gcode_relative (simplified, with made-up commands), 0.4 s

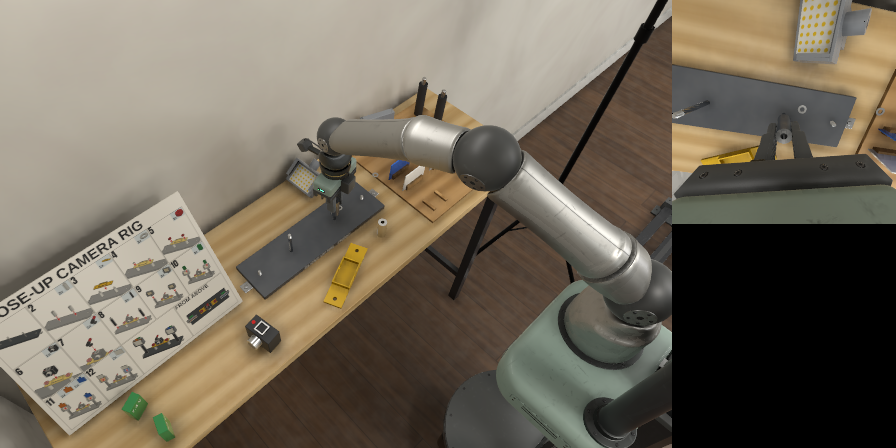R 643 166 79, 0 0 -100, 26 -96 0, 19. Base. Camera 85 679 1060, 42 -39 -82, -67 -74 1

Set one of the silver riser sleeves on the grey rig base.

G91 G1 X0.2 Y-0.2 Z-9.3 A0.0 B0.0 C0.0 S10.0
